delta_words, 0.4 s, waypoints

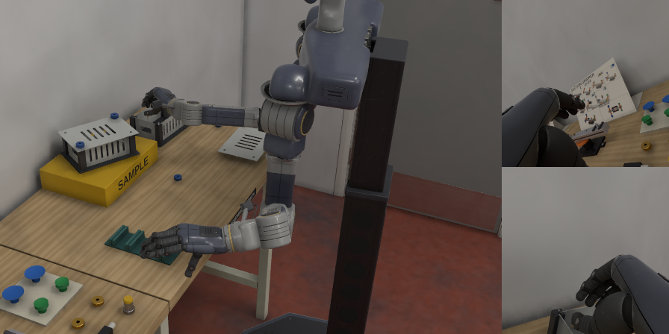R -308 1025 1958, -64 69 35, -18 -58 79, 14, tips 15 32 125, 21 61 126, 4 61 125, -12 62 122, -28 64 109. L -143 933 1090, -64 77 -5, 76 64 7, 96, tips 15 12 123, 21 -106 124, 4 -106 125, -13 -107 122, -28 -104 102. Base. Camera 2009, 2 54 84, 100 -4 0

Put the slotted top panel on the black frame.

R right 8 up 9 near 3 tipaway 16 ccw 20 tipright 2t500500500i500500500m500500500r500500500l500500500 L right 0
